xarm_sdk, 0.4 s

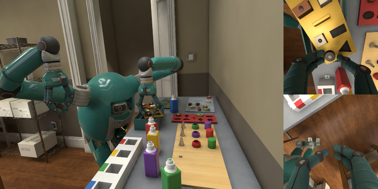R 332 -410 196, 0 0 -100, 11 -99 0, 12, tips 0 -15 145, 12 14 146, -12 14 147. L 433 -40 90, 0 -1 -100, 90 43 0, 30, tips 0 24 145, 12 -23 146, -12 -24 147. Base. Camera 1017 -602 378, -72 65 -23, 68 73 -9
right.set_servo_cartesian([331.7, -410.1, 196.2, 179.9, -0.2, 6.0])
right.set_gripper_position(81)
right.move_thumb(0.0, -15.1, 144.9)
right.move_index(11.5, 13.8, 146.2)
right.move_middle(-11.5, 14.2, 146.7)
left.set_servo_cartesian([433.2, -39.8, 90.2, -180.0, 0.5, 115.4])
left.set_gripper_position(205)
left.move_thumb(0.0, 24.3, 145.3)
left.move_index(11.5, -23.1, 146.5)
left.move_middle(-11.5, -23.5, 146.8)
base.move(0.0, 0.0, 0.0)

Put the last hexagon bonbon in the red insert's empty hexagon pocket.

right.set_gripper_position(78)
right.move_index(11.5, 13.9, 146.1)
right.move_middle(-11.5, 14.4, 146.8)
left.set_servo_cartesian([433.2, -39.8, 97.4, -180.0, 0.5, 115.4])
left.set_gripper_position(218)
left.move_thumb(0.0, 25.0, 145.3)
left.move_index(11.5, -24.0, 146.5)
left.move_middle(-11.5, -24.2, 146.8)
base.move(0.1, -0.1, 0.0)
